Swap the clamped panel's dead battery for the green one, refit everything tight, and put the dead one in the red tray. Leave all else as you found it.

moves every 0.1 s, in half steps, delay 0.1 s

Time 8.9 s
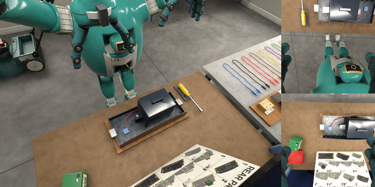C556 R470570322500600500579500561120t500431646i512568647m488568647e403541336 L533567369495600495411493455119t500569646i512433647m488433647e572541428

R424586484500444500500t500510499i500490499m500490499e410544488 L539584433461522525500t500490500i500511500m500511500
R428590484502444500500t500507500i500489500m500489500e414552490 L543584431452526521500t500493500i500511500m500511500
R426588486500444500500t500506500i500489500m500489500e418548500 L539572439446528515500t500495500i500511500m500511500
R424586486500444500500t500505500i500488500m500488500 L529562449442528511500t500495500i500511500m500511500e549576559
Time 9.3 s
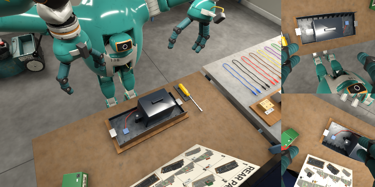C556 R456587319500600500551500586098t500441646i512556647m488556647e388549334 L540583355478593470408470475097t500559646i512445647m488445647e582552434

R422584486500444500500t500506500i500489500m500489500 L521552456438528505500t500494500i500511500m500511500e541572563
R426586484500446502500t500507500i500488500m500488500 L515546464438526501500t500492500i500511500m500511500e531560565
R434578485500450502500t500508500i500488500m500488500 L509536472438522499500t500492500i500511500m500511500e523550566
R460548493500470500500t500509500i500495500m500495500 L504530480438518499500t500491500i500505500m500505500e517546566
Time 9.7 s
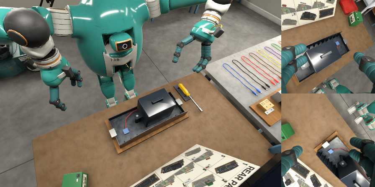C556 R438608315500600500508500600074t500449646i512541647m488541647e367561338 L544594345465567435407465514075t500550646i512459647m488459647e592569450

R486514498500490500500t500509500i500495500m500495500 L502528488438516497500t500491500i500505500m500505500e511542560
R500498500t500509500 L502526496436510495500t500491500i500504500m500504500e505532558
Rt500509500 L504532500438504497500t500491500i500503500m500503500
Rt500508499i500491499m500491499 L504522504454500499500t500492499i500510499m500510499
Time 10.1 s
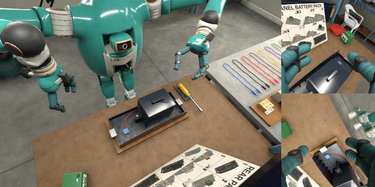C556 R436610315500600500503500600059t500460646i512536647m488536647e366562339 L544599342460533414408480534059t500540646i512464647m488464647e594577462

Rt500502500i500499500m500499500 L500518508472500499500t500498500i500501500m500501500
Rt500501500 L498516508480498500500t500499500e508560516
L500518508482496500500
L506516508482496500500i500498500m500498500
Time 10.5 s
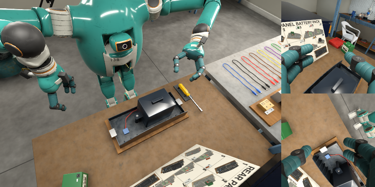C556 R436610315500600500504500600054t500463646i512535647m488535647e366562339 L544603344462517409408486536054t500537646i512466647m488466647e595589466

L508516508482496500500
L510520508480492500500
L516532516480486500500
L522544524478482500500
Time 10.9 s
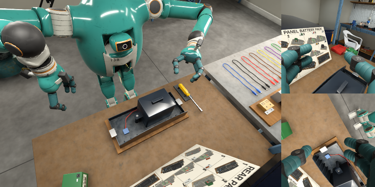C556 R436610315500600500503500600055t500463646i512535647m488535647e366562339 L546606346466505406406491534055t500537646i512465647m488465647e595604469

L525548525478480500500
L527560531480476502500
L535582547482468502500e381660571
L539602563486460502500e344654585
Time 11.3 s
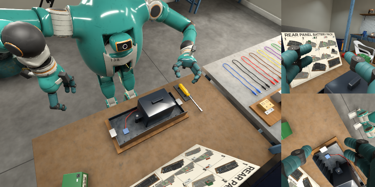C556 R436610315500600500504500600055t500463646i512535647m488535647e366562339 L554620354485489402401494516055t500537646i512465647m488465647e576644483

L536608573494460500500e326620586
L530610579500460500500e324582582
L524604584504462500500e332546576
L518604590508464500500e343518569
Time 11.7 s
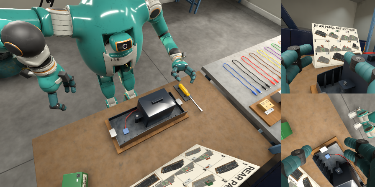C556 R436610315500600500504500600055t500463646i512535647m488535647e366561339 L562644371515487402401494486055t500537646i512465647m488465647e539663501

L510594592510466500500
L504590590514468500500
L498576584514472500500
L494566580512476500500e423464544
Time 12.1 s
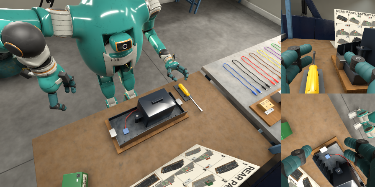C556 R436610315500600500504500600055t500463646i512535647m488535647e366562339 L564663391538496407407497463055t500537646i512465647m488465647e511660513

L492554572512482498500
L495542556510486498500
L497520528506492500500
hold
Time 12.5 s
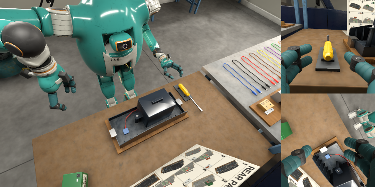C556 R436610315500600500504500600055t500463646i512535647m488535647e366561339 L562672403547502412412500453055t500537646i512465647m488465647e503653519

hold
hold
hold
L507518474498502498500t500497500i500503500m500503500
L517534450t500495500i500505500m500505500
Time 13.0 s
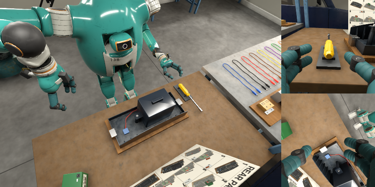C556 R436610315500600500503500600055t500463646i512535647m488535647e366561339 L563672402547502412412500453055t500537646i512465647m488465647e504655518

L523532442498500500500t500495500i500505500m500505500
L523522444498500500500t500495499i500503499m500503499
L525512447t500484495i500512497m500512497
L525506449t500494499i500504499m500504499
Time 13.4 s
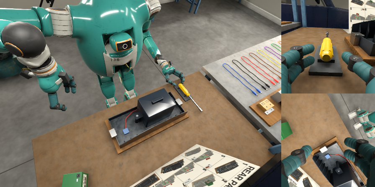C556 R436610315500600500504500600055t500463646i512535647m488535647e366561339 L567678391547500412412500453045t500532646i512469647m488469647e507663509

L527504447t500502501i500500501m500500501
L525504451
L515502470m500497501
hold
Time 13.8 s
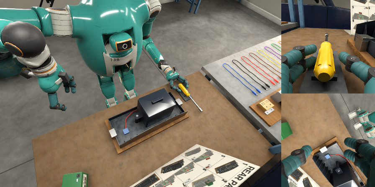C556 R436610315500600500504500600055t500463646i512535647m488535647e366561339 L573679379546499411411500454040t500529645i512472647m488472647e511670496

hold
hold
L502502502500502500500t500495500i500505500m500504500
L502502502500504502500t500494499i500504499m500504499
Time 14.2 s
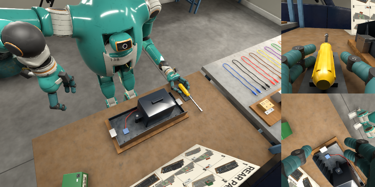C556 R436610315500600500504500600055t500463646i512535647m488535647e366561339 L573679379546500411411500454041t500530646i512472647m488471647e511670496

L502502500t500481494i500514496m500514496
Lt500495499i500504499m500504499
L500500500t500485495i500512497m500512497
Lt500506503i500496502m500499502
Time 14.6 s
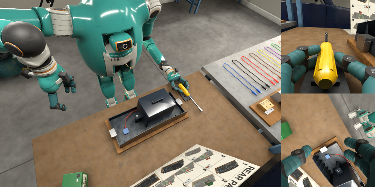C556 R436610315500600500504500600055t500463646i512535647m488535647e366561339 L574679379545500411411499455021t500518643i512480645m488480645e513670497

Lm500501502
Lt500492497i500507498m500506498
Lt500473487i500522492m500520492
Lt500462477i500531486m500528486
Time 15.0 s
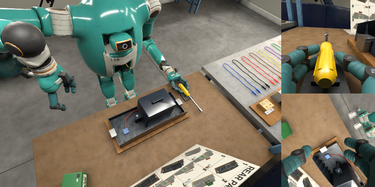C556 R436610315500600500504500600055t500463646i512535647m488535647e366561339 L574679379545500411411499455018t500517644i512482645m488482645e513670497

Lt500467480m500527487
Li500528487m500529486
hold
hold
L500482500
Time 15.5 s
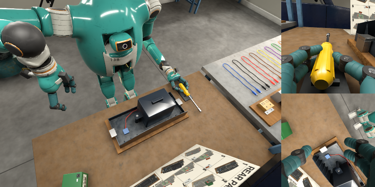C556 R436610315500600500504500600055t500463646i512535647m488535647e366561339 L574679379545500411411499455014t500514643i512483645m488483645e513670497

L502464500
L506456496
L510454490504500498500
L518442478522502490500
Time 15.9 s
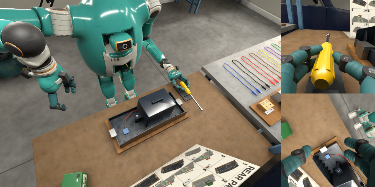C556 R436610315500600500504500600055t500463646i512535647m488535647e366561339 L574672378545501411411500455014t500514643i512483645m488483645e509671494

L527432467542504481500
L535430465550506477500
L537432465550508477500
L539430463550512477500
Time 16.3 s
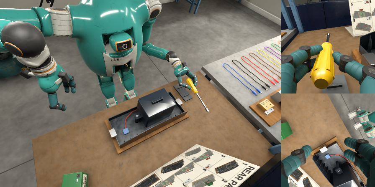C556 R436610315500600500504500600055t500463646i512535647m488535647e366561339 L581658372543520412411525462014t500514643i512483645m488483645e516677474

L537430463550514479500
L533432463550516481500
L527432463550520481500
L519438468550522481500
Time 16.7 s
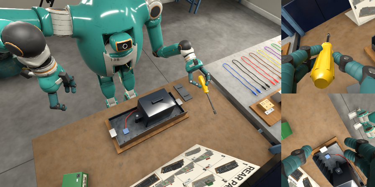C556 R436610315500600500504500600055t500463646i512535647m488535647e366561339 L588643364539545420414550486014t500514643i512483645m488483645e551669456

L511442470548524481500e643398439
L501446470546528483500e639374459
L495450474546530487500e621358467
L486452478544532489500e595356468
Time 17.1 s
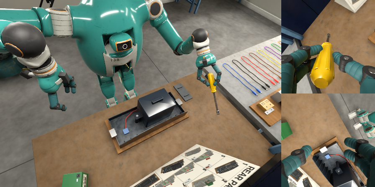C556 R436610315500600500504500600055t500463646i512535647m488535647e366562339 L590631357533567433423560522014t500514643i512483645m488483645e580643446

L476458479544532489500i500529486e569360467
L466464479544536491500e547368461
L458464481540538493500e529378457
L448474485540538497500e515394454
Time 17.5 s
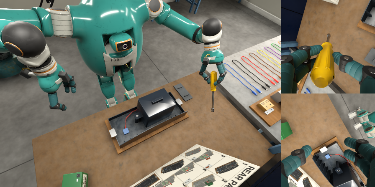C556 R436610315500600500504500600055t500463646i512535647m488535647e366561339 L584623353525584451438552559014t500514643i512483645m488483645e592614437

L440478485538540499500e503404448
L434478487538542501500e493410446
L430480487536542503500e485418444
L430480487534542505500e479426444
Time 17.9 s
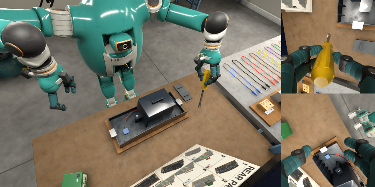C556 R436610315500600500504500600055t500463646i512535647m488535647e366561339 L570619351514595473461531587014t500514643i512483645m488484645e590595425

L430482487534544507500e473430445
L430482487532544511500e467434445
L434484489528540511500e465442451
L458490495516526508500e475466469
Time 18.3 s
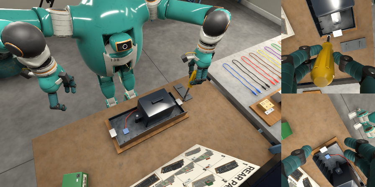C556 R436610315500600500504500600055t500463646i512535647m488535647e366562339 L555615349502600495491505599014t500514643i512483645m488484645e583580413

Le492490490
Lt500469482i500530485m500527487
hold
L500500498500500500500
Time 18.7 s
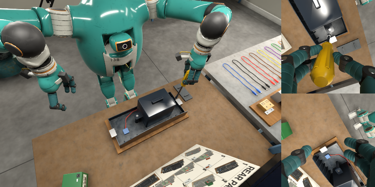C556 R436610315500600500504500600055t500463646i512535647m488535647e366562339 L551614349500600500498500600014t500514643i512483645m488484645e582579412

hold
L498502502498484500500e502486508
L494508508496456500500e506478520
L488514514494436502500e508486522
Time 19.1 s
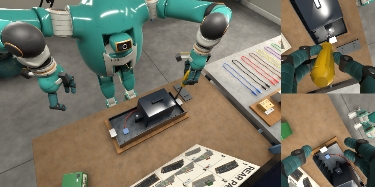C556 R436610315500600500504500600055t500463646i512535647m488535647e366562339 L551615349500600499494501600014t500514643i512483645m488484645e583578413

L484516514494430502500
L488516510496446502500
L494512504498474500500
L498510500
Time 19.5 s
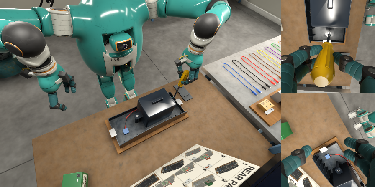C556 R436610315500600500504500600055t500463646i512535647m488535647e366561339 L548618351500600495450504587014t500514643i512483645m488484645e584576417

L500510500
L500508500
hold
hold
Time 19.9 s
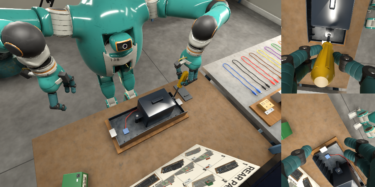C556 R436610315500600500504500600055t500463646i512535647m488535647e366561339 L548620351501600495448505585014t500514643i512483645m488484645e584577417

L500500500
L500494500500502502500
L498492498500510500500
L496494496500518500500i500530484m500526487
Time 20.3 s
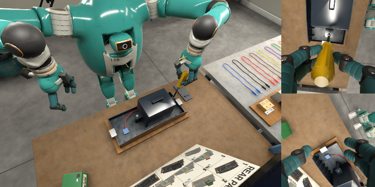C556 R436610315500600500504500600055t500463646i512535647m488535647e366561339 L548619351500600495450504587014t500514643i512483645m488484645e584577417

L494498496500514500500
L498502498
L500506500
L500508500
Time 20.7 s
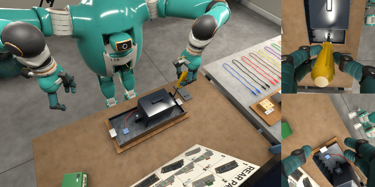C556 R436610315500600500504500600055t500463646i512535647m488535647e366561339 L547619351500600495456504590014t500514643i512483645m488484645e584577416

L500506500500494500500
L498506500500484500500
L498506500500478500500
L500506500500476500500
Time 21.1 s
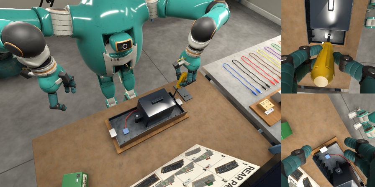C556 R436610315500600500504500600055t500463646i512535647m488535647e366561339 L547620351500600495447504585014t500514643i512483645m488484645e584578416

L500504500500484500500
hold
hold
L498502498502452498500
